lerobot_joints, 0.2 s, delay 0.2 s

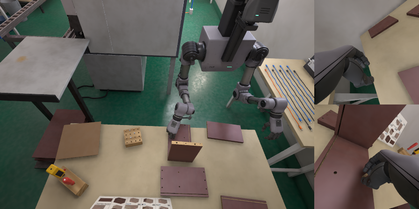R joints -14 -2 119 -20 -70 30, 393 -314 802, 4 0 -100, 87 -49 4, 16, tips 15 32 124, 22 63 125, 5 62 125, -11 40 65, -27 38 58. L joints 7 3 126 3 -96 2, 463 278 923, -1 -1 -100, -100 -1 1, 36, tips 15 -21 125, 23 -72 125, 5 -72 125, -13 -73 121, -34 -73 109. Torso joints 445. Base. Camera 913 -496 1855, -61 6 -79, 5 100 3
{"right_j1.pos": -14.0, "right_j2.pos": -1.7, "right_j3.pos": 118.5, "right_j4.pos": -19.5, "right_j5.pos": -69.5, "right_j6.pos": 29.8, "right_grip.pos": 16, "right_thumb_x.pos": 15.0, "right_thumb_y.pos": 31.7, "right_thumb_z.pos": 124.0, "right_index_x.pos": 21.9, "right_index_y.pos": 62.7, "right_index_z.pos": 124.8, "right_middle_x.pos": 5.0, "right_middle_y.pos": 62.2, "right_middle_z.pos": 125.1, "right_ring_x.pos": -11.3, "right_ring_y.pos": 39.6, "right_ring_z.pos": 64.8, "right_little_x.pos": -27.1, "right_little_y.pos": 37.8, "right_little_z.pos": 58.5, "left_j1.pos": 6.9, "left_j2.pos": 2.7, "left_j3.pos": 126.1, "left_j4.pos": 2.6, "left_j5.pos": -96.3, "left_j6.pos": 2.3, "left_grip.pos": 38, "left_thumb_x.pos": 15.2, "left_thumb_y.pos": -20.9, "left_thumb_z.pos": 124.5, "left_index_x.pos": 22.8, "left_index_y.pos": -72.4, "left_index_z.pos": 125.5, "left_middle_x.pos": 5.0, "left_middle_y.pos": -72.3, "left_middle_z.pos": 125.1, "left_ring_x.pos": -13.1, "left_ring_y.pos": -72.6, "left_ring_z.pos": 121.5, "left_little_x.pos": -33.5, "left_little_y.pos": -73.0, "left_little_z.pos": 109.2, "t1.pos": 444.6, "forward.pos": 0.0, "left.pos": 0.0, "turn_left.pos": 0.0}

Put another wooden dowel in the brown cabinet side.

{"right_j1.pos": -12.1, "right_j2.pos": -0.7, "right_j3.pos": 120.0, "right_j4.pos": -18.3, "right_j5.pos": -73.7, "right_j6.pos": 29.0, "right_grip.pos": 17, "right_thumb_x.pos": 15.0, "right_thumb_y.pos": 31.6, "right_thumb_z.pos": 124.0, "right_index_x.pos": 21.7, "right_index_y.pos": 62.1, "right_index_z.pos": 125.0, "right_middle_x.pos": 5.0, "right_middle_y.pos": 62.2, "right_middle_z.pos": 125.1, "right_ring_x.pos": -11.5, "right_ring_y.pos": 39.8, "right_ring_z.pos": 66.5, "right_little_x.pos": -26.7, "right_little_y.pos": 38.0, "right_little_z.pos": 58.5, "left_j1.pos": 7.0, "left_j2.pos": 2.6, "left_j3.pos": 126.0, "left_j4.pos": 2.6, "left_j5.pos": -96.3, "left_j6.pos": 2.2, "left_grip.pos": 38, "left_thumb_x.pos": 14.4, "left_thumb_y.pos": -21.1, "left_thumb_z.pos": 124.5, "left_index_x.pos": 22.8, "left_index_y.pos": -72.3, "left_index_z.pos": 125.5, "left_middle_x.pos": 5.0, "left_middle_y.pos": -72.2, "left_middle_z.pos": 125.1, "left_ring_x.pos": -13.2, "left_ring_y.pos": -72.5, "left_ring_z.pos": 121.5, "left_little_x.pos": -33.9, "left_little_y.pos": -72.8, "left_little_z.pos": 109.2, "t1.pos": 444.6, "forward.pos": -0.3, "left.pos": 0.1, "turn_left.pos": 0.0}
